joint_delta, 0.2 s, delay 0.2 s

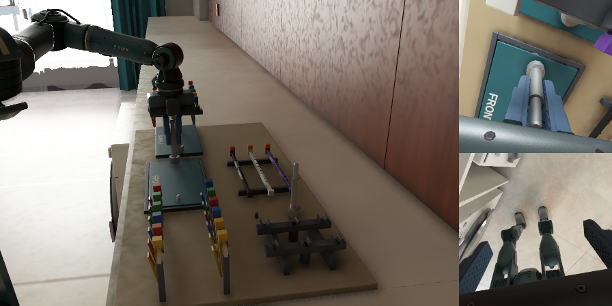R joints 112 39 -89 109 -69 98 -108, 395 -134 258, 0 0 -100, 0 -100 0, 110. L joints 79 130 -91 110 -86 79 120, 136 602 89, 0 0 -100, 62 78 0, 15. Torso joints 489. Base. Camera 878 -189 481, -54 75 -37, 82 58 -2

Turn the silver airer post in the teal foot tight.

R498500499501498498500500 L517498491497490507050485 T502 B500500500
